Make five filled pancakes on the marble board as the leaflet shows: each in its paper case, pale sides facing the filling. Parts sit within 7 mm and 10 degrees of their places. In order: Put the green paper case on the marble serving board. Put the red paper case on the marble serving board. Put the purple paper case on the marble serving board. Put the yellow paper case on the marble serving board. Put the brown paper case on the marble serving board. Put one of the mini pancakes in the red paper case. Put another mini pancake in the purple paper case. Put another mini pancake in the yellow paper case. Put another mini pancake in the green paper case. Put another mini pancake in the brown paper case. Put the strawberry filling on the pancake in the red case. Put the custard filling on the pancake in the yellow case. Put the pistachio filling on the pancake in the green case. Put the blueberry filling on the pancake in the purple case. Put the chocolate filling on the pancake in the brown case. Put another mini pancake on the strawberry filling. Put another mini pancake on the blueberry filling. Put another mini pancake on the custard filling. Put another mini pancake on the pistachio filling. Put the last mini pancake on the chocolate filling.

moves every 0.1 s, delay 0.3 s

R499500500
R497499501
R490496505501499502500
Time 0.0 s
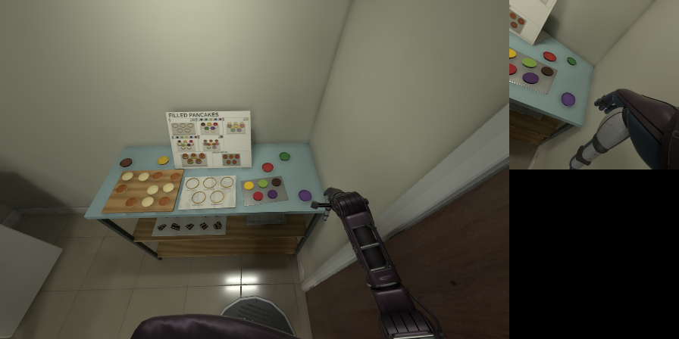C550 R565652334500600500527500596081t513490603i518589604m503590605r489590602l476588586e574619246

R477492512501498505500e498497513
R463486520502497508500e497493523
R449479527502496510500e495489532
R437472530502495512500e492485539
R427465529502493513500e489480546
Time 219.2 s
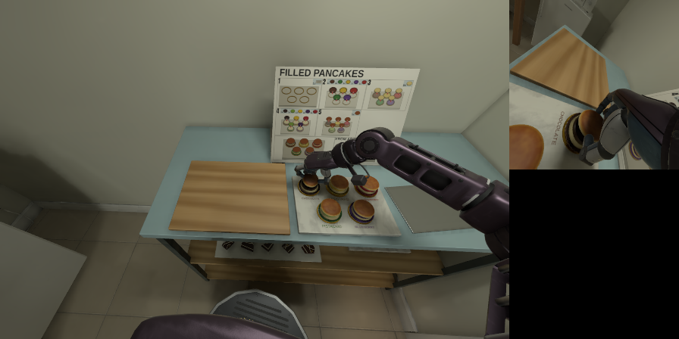C550 R543615334499600500408500540024t513514591i513565591m505537553r491536547l482535543e601567272

hold
hold
hold
Rt500503499i500497499
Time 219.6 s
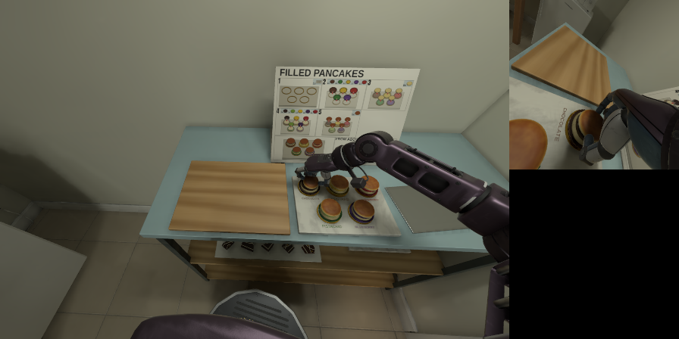C550 R543617334500600500408500540024t513514591i513565591m505537553r491536547l482535543e601568272

Rt500499500i500499500
Rt499498500i500502500
Rt499496501i500505500
Rt500491505i500511506m500500502r500500501l500500501
Rt500488511i499516513m500500505r500500503l500499503
Rt501484512i500519511r500499503
Rt502485507i500512505m500500505r500498506l501498504
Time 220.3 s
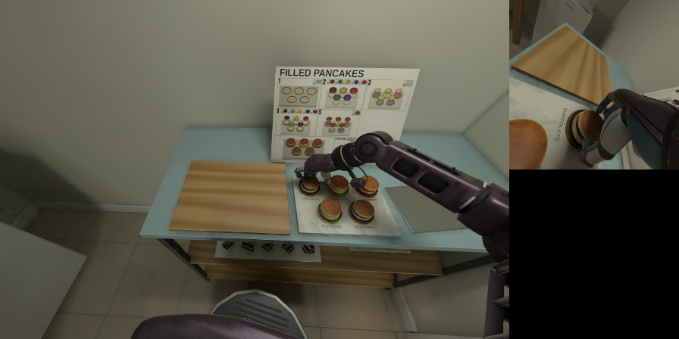C550 R543617334500600500408500540027t512512591i513567591m505537553r491536547l482535543e601568272

Rm500499504l501499503
Rt500495499m500499504r500500503l501499503
Rr500500502
hold
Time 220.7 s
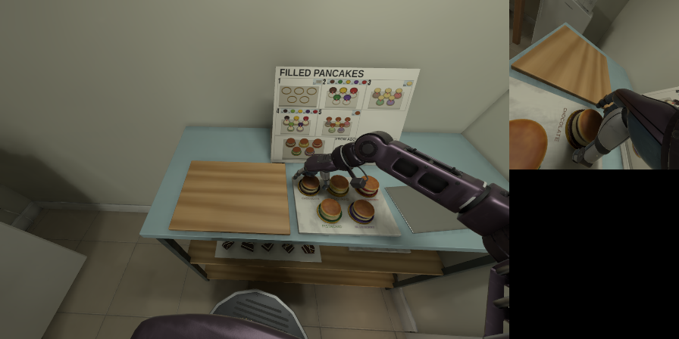C550 R543617334500600500408500540056t513494604i513589604m505537558r491535551l482534546e601568272

Rl500500501
hold
hold
hold
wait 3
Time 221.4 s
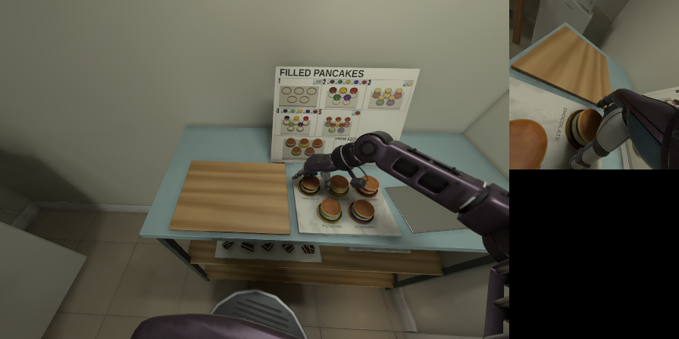C550 R543617334500600500408500540061t513489603i513589604m505536562r491534555l482533550e601568272

hold
R499498500
R499497500
R499495499
R499491499
R504487499500501500500
R513483498500502500500
R526483496500503500500
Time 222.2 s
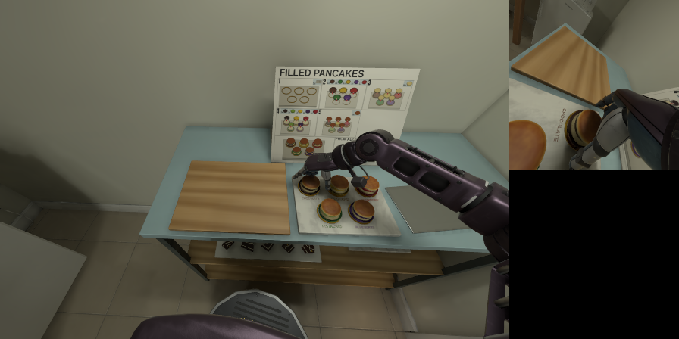C550 R543616334500600500408500540061t513489603i513589604m505536562r491534555l482533550e601568272

R539485495500505500500
R548488494500506500500
R551489493500507500500e516491474
R551491493500507500500e514491475
